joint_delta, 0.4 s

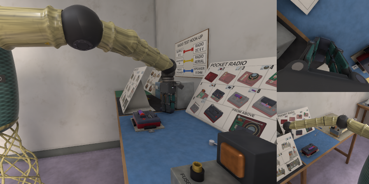R joints 93 -16 67 45 -70 -76 -79, 837 332 26, -1 0 -100, -68 -73 0, 30. Torso joints 604. Camera 755 -439 239, -11 98 -15, 99 10 -5

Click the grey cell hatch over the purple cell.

R521514501531510498527470
